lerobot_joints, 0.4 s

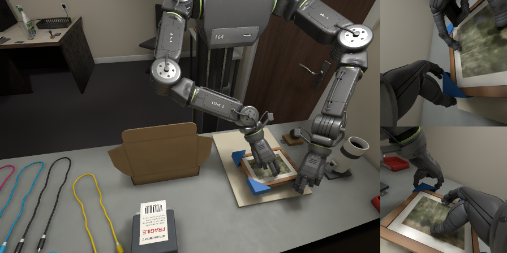R joints 60 23 -97 87 18 -44 104, 539 31 91, 3 42 -91, 100 -1 3, 61, tips 13 2 105, 20 76 106, 5 76 105, -8 34 56, -18 33 50. L joints 77 23 -118 65 74 -21 1, 620 115 75, 15 20 -97, -60 80 7, 56, tips 13 -6 105, 20 -74 106, 5 -75 105, -8 -33 54, -18 -33 48. Torso joints 884. Base. Camera 879 -330 650, -72 14 -68, 19 98 0
{"right_j1.pos": 59.5, "right_j2.pos": 22.6, "right_j3.pos": -96.9, "right_j4.pos": 86.9, "right_j5.pos": 17.7, "right_j6.pos": -44.1, "right_j7.pos": 104.2, "right_grip.pos": 76, "right_thumb_x.pos": 12.7, "right_thumb_y.pos": 2.2, "right_thumb_z.pos": 104.6, "right_index_x.pos": 20.0, "right_index_y.pos": 75.6, "right_index_z.pos": 105.8, "right_middle_x.pos": 5.5, "right_middle_y.pos": 76.2, "right_middle_z.pos": 105.1, "right_ring_x.pos": -8.2, "right_ring_y.pos": 33.9, "right_ring_z.pos": 55.5, "right_little_x.pos": -17.8, "right_little_y.pos": 32.8, "right_little_z.pos": 50.2, "left_j1.pos": 76.9, "left_j2.pos": 23.4, "left_j3.pos": -118.3, "left_j4.pos": 65.3, "left_j5.pos": 74.1, "left_j6.pos": -20.6, "left_j7.pos": 1.4, "left_grip.pos": 69, "left_thumb_x.pos": 13.0, "left_thumb_y.pos": -6.2, "left_thumb_z.pos": 105.3, "left_index_x.pos": 20.0, "left_index_y.pos": -74.1, "left_index_z.pos": 105.9, "left_middle_x.pos": 5.0, "left_middle_y.pos": -74.9, "left_middle_z.pos": 105.1, "left_ring_x.pos": -7.8, "left_ring_y.pos": -33.4, "left_ring_z.pos": 53.6, "left_little_x.pos": -17.6, "left_little_y.pos": -32.6, "left_little_z.pos": 48.3, "t1.pos": 883.8, "forward.pos": 0.0, "left.pos": 0.0, "turn_left.pos": 0.0}

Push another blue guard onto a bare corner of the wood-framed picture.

{"right_j1.pos": 59.5, "right_j2.pos": 22.4, "right_j3.pos": -97.1, "right_j4.pos": 86.5, "right_j5.pos": 18.3, "right_j6.pos": -43.8, "right_j7.pos": 104.0, "right_grip.pos": 76, "right_thumb_x.pos": 12.8, "right_thumb_y.pos": 2.2, "right_thumb_z.pos": 104.6, "right_index_x.pos": 19.9, "right_index_y.pos": 75.8, "right_index_z.pos": 105.8, "right_middle_x.pos": 5.0, "right_middle_y.pos": 77.1, "right_middle_z.pos": 105.3, "right_ring_x.pos": -9.1, "right_ring_y.pos": 33.9, "right_ring_z.pos": 55.5, "right_little_x.pos": -18.1, "right_little_y.pos": 32.9, "right_little_z.pos": 49.7, "left_j1.pos": 77.2, "left_j2.pos": 20.4, "left_j3.pos": -118.0, "left_j4.pos": 60.6, "left_j5.pos": 79.1, "left_j6.pos": -28.2, "left_j7.pos": 1.9, "left_grip.pos": 59, "left_thumb_x.pos": 12.4, "left_thumb_y.pos": -9.2, "left_thumb_z.pos": 104.5, "left_index_x.pos": 20.0, "left_index_y.pos": -67.7, "left_index_z.pos": 105.0, "left_middle_x.pos": 5.0, "left_middle_y.pos": -68.0, "left_middle_z.pos": 105.1, "left_ring_x.pos": -7.9, "left_ring_y.pos": -33.4, "left_ring_z.pos": 55.8, "left_little_x.pos": -17.4, "left_little_y.pos": -32.6, "left_little_z.pos": 50.4, "t1.pos": 883.7, "forward.pos": -0.2, "left.pos": 0.0, "turn_left.pos": 0.0}
